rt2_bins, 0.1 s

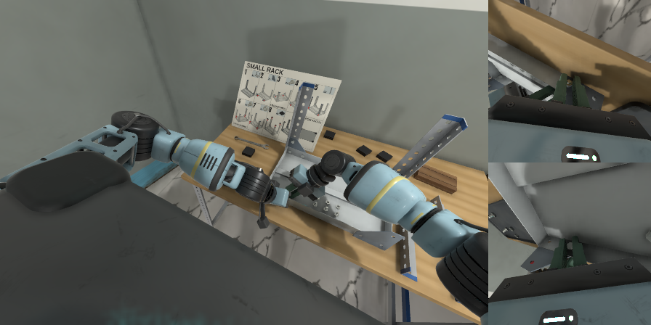R 493 67 25, -24 50 -83, -1 -86 -52, 12. L 461 73 23, 44 -32 -84, 1 93 -36, 12. Base. Head 28 49. Camera 132 38 576, 58 31 -75, 47 -88 0

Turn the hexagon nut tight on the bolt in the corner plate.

0 128 128 128 128 128 128 255 128 127 128 154 128 126 255 128 128 128 128 128
